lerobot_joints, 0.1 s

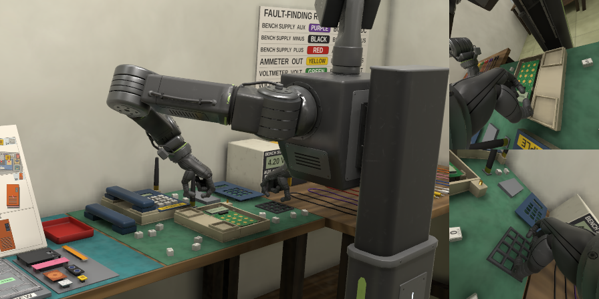R joints 72 59 -110 141 18 -78 96, 376 -168 25, 1 0 -100, 100 1 1, 29, tips 13 11 92, 13 68 92, 6 37 63, -8 34 56, -18 33 50. L joints 99 38 -121 101 134 -60 -96, 406 109 70, 0 0 -100, 72 70 0, 5, tips 15 -27 90, 15 -52 92, 5 -37 63, -9 -34 56, -18 -33 51. Torso joints 694. Base. Camera -717 1119 526, 70 -68 -21, -69 -72 5
{"right_j1.pos": 71.9, "right_j2.pos": 58.7, "right_j3.pos": -109.6, "right_j4.pos": 140.6, "right_j5.pos": 17.6, "right_j6.pos": -77.7, "right_j7.pos": 96.3, "right_grip.pos": 36, "right_thumb_x.pos": 13.0, "right_thumb_y.pos": 10.6, "right_thumb_z.pos": 92.0, "right_index_x.pos": 13.1, "right_index_y.pos": 67.7, "right_index_z.pos": 91.6, "right_middle_x.pos": 5.5, "right_middle_y.pos": 36.9, "right_middle_z.pos": 62.8, "right_ring_x.pos": -8.3, "right_ring_y.pos": 33.5, "right_ring_z.pos": 55.9, "right_little_x.pos": -17.6, "right_little_y.pos": 32.9, "right_little_z.pos": 49.7, "left_j1.pos": 98.9, "left_j2.pos": 38.2, "left_j3.pos": -121.3, "left_j4.pos": 101.0, "left_j5.pos": 134.1, "left_j6.pos": -60.3, "left_j7.pos": -95.9, "left_grip.pos": 6, "left_thumb_x.pos": 14.5, "left_thumb_y.pos": -26.6, "left_thumb_z.pos": 90.1, "left_index_x.pos": 14.8, "left_index_y.pos": -52.2, "left_index_z.pos": 91.5, "left_middle_x.pos": 5.3, "left_middle_y.pos": -36.6, "left_middle_z.pos": 62.7, "left_ring_x.pos": -8.6, "left_ring_y.pos": -34.1, "left_ring_z.pos": 55.9, "left_little_x.pos": -18.0, "left_little_y.pos": -32.7, "left_little_z.pos": 50.5, "t1.pos": 694.1, "forward.pos": 0.0, "left.pos": 0.0, "turn_left.pos": 0.0}

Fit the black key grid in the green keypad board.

{"right_j1.pos": 70.3, "right_j2.pos": 58.1, "right_j3.pos": -110.2, "right_j4.pos": 139.5, "right_j5.pos": 15.7, "right_j6.pos": -77.3, "right_j7.pos": 97.1, "right_grip.pos": 38, "right_thumb_x.pos": 13.0, "right_thumb_y.pos": 9.9, "right_thumb_z.pos": 91.0, "right_index_x.pos": 13.3, "right_index_y.pos": 69.5, "right_index_z.pos": 91.8, "right_middle_x.pos": 5.5, "right_middle_y.pos": 36.9, "right_middle_z.pos": 63.0, "right_ring_x.pos": -8.4, "right_ring_y.pos": 33.6, "right_ring_z.pos": 56.3, "right_little_x.pos": -17.2, "right_little_y.pos": 32.9, "right_little_z.pos": 49.6, "left_j1.pos": 101.1, "left_j2.pos": 48.8, "left_j3.pos": -122.8, "left_j4.pos": 107.3, "left_j5.pos": 131.5, "left_j6.pos": -51.2, "left_j7.pos": -81.9, "left_grip.pos": 6, "left_thumb_x.pos": 14.6, "left_thumb_y.pos": -26.7, "left_thumb_z.pos": 90.1, "left_index_x.pos": 14.5, "left_index_y.pos": -51.9, "left_index_z.pos": 91.4, "left_middle_x.pos": 5.3, "left_middle_y.pos": -37.5, "left_middle_z.pos": 62.2, "left_ring_x.pos": -8.6, "left_ring_y.pos": -34.2, "left_ring_z.pos": 55.9, "left_little_x.pos": -17.4, "left_little_y.pos": -32.7, "left_little_z.pos": 49.7, "t1.pos": 694.4, "forward.pos": 0.1, "left.pos": -0.1, "turn_left.pos": 0.0}
